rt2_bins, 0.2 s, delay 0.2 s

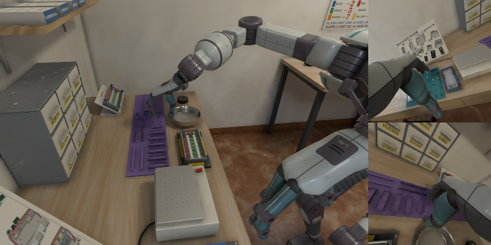R 744 -506 80, 4 -3 -100, 85 -53 5, 51, tips 21 22 153, 34 92 154, 9 94 154. L 665 189 271, 0 0 -100, -100 0 0, 119, tips 22 14 152, 30 -130 154, 6 -130 154. Base. Camera 925 360 621, -26 -79 -56, -95 31 0

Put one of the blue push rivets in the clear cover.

0 153 95 128 128 126 117 210 128 133 128 128 125 128 128 123 128 128 128 128 128 128 128 0 128 128 128 128 128 128 128 128 128 128 128 128
